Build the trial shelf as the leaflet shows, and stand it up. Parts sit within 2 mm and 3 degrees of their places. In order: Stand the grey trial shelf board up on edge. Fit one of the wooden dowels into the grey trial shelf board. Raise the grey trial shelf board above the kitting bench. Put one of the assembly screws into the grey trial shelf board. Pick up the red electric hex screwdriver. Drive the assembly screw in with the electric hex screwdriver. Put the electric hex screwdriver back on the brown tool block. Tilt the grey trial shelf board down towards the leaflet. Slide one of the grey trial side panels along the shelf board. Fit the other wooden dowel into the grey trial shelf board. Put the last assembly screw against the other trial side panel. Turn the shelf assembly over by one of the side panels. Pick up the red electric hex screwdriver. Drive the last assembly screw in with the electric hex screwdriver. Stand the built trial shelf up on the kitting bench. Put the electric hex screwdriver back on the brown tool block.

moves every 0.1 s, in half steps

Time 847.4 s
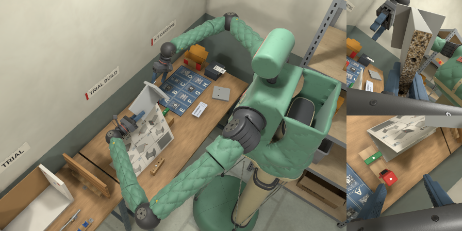C555 R485856562474591467425459448067e602810654 L467851505571479567554455429015e482844355

R489556511529480487500
R489556511529480485500
R493556511527482485500
R495556511527480485500
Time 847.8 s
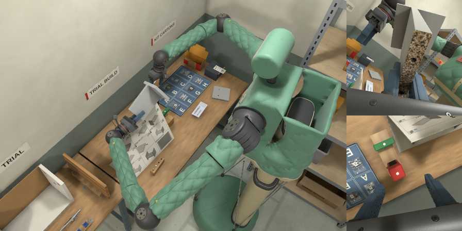C555 R482869564488598484431480431072e590810650 L467852505571479567554455429015e482844354

R497554510525480484500
R499552508523480484500
R502532504515488491500
R504508502
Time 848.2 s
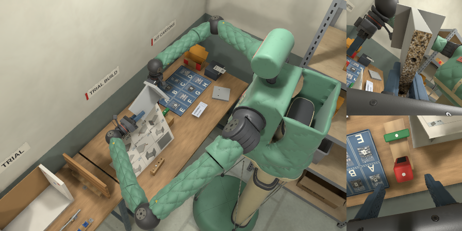C555 R481880565499600499439498421072e580810645 L466852505571479567554455429015e482844355

hold
R504496502
hold
hold
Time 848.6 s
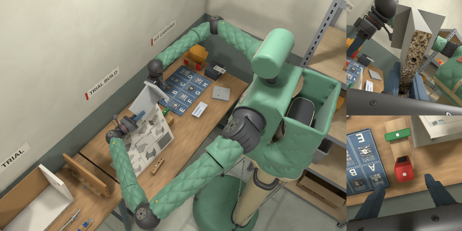C555 R481880565499600499439499421072e580810645 L467851505571479567554455429015e482844354

hold
hold
hold
R502496502
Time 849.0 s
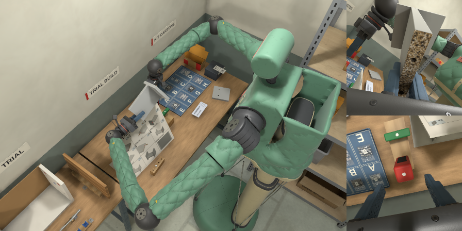C555 R481880565499600499439499421072e580810645 L467852505571479567554455429015e482844354

hold
hold
R504524500502498498500
R504548500
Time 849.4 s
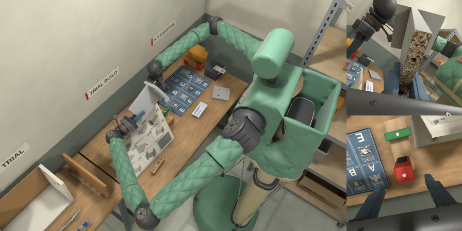C555 R481884565500600500440500420072e579811645 L467851505571479567554455429015e482844354

R504538500
R502510502
hold
hold
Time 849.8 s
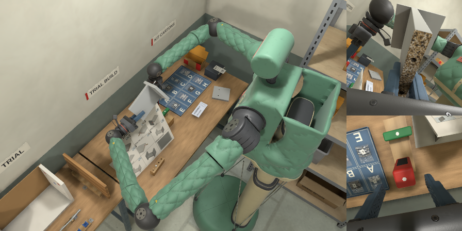C555 R481887566500600500440500420072e579813644 L467852505571479567554455429015e482844354

hold
hold
hold
R504496500
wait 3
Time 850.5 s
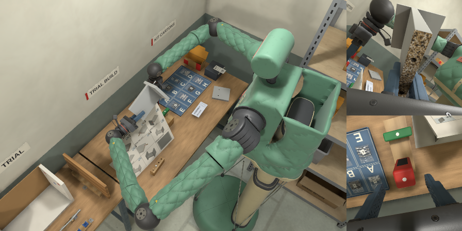C555 R481887565500600500440500420072e579813644 L467852505571479567554455429015e482844354

R502516502
R500538502500500498500
R502558502
R504572502
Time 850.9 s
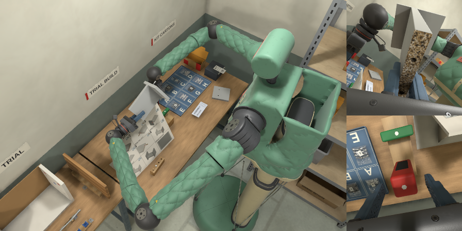C555 R481896566501600500440501420072e579817643 L467852505571479567554455429015e482844355

R504576502
R504572502
R504544500
R504512500
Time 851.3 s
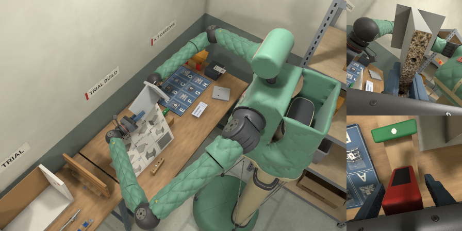C555 R481909566501600500440501420072e579824640 L467852505571479567554455429015e482844354

hold
R502496500500500500460
R502496500500500500460
R502496502500500500460
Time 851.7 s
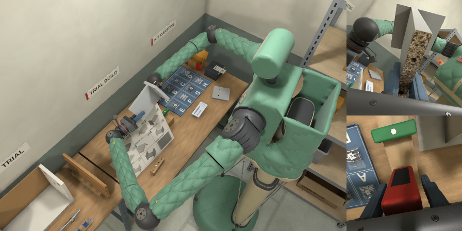C555 R481909566501600500440501420048e579824640 L467852505571479567554455429015e482844354

R502498502500500500460
R504498500500500500460
R504498500500500502490
R504498500500500502490
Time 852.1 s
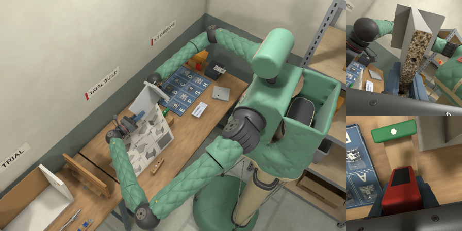C555 R481909566501600500440501420041e579824640 L467852505571479567554455429015e482844355

R502498502500500500490
hold
hold
hold
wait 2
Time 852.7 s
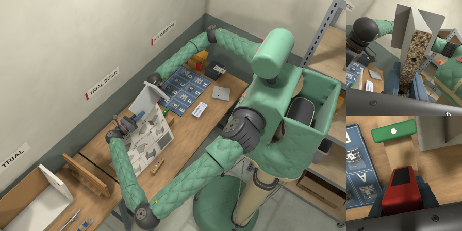C555 R481909566501600500440501420041e579824640 L467852505571479567554455429015e482844355

R504470500e488484499
R502440500
R502424500
R504426502
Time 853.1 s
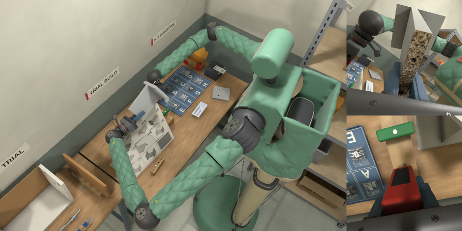C555 R481900566501600500440501420041e578818642 L467852505571479567554455429015e482844354

R504426502
R502430502
R502458500
R502476500498500502500
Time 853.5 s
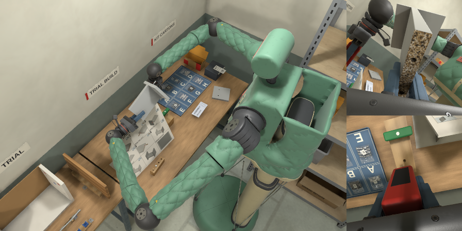C555 R481887566501600500440501420041e579812644 L467851505571479567554455429015e482844354

R508450501487500511500
R514410503478502518500
R523388506472502523500
R527384508470502525500
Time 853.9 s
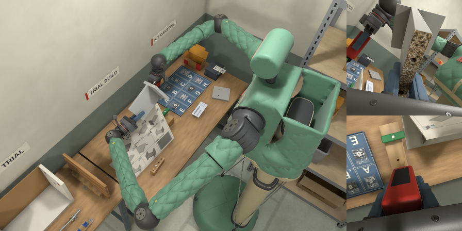C555 R483872566490599486440483422041e590809650 L467852505571479567554455429015e482844354

R527388510470502525500
R527388510470500525500e579484529
R529388509468500523500e579484525
R531388509468500523500e578486521
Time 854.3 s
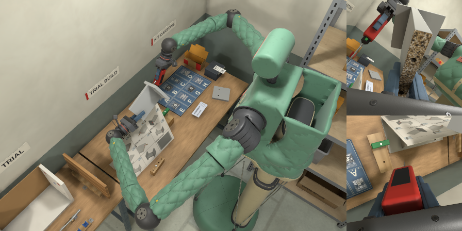C555 R489848568473590465445456429041e609805657 L467851505571479567554455429015e482844354

R535388511470502525500
R537388513470502525500
R543390514470500525500
R548392516468500525500
